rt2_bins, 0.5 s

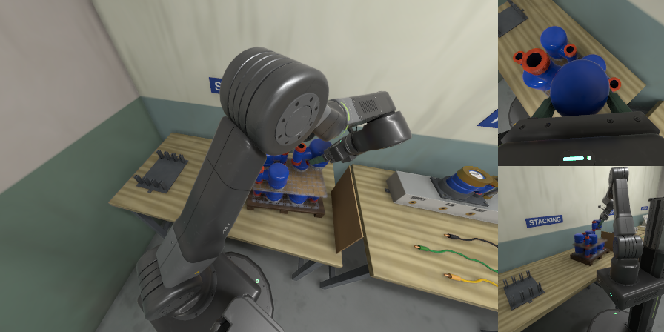R -77 -571 309, 54 -16 -83, -26 -97 2, 85. Base. Head -53 49. Camera -125 -66 750, 40 -52 -76, -80 -60 0

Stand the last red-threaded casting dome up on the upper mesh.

0 94 140 70 130 130 98 82 128 128 128 128 128
